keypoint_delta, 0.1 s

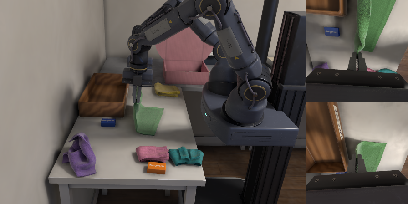R -52 471 1215, -5 99 -9, 100 6 0, 3. L -50 461 1006, -5 100 0, 100 5 0, 4. Base. Camera 1371, 1 42 91, 100 -3 0

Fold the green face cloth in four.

R518511499479497501487501501 L519512500477500500487498500 B500500500
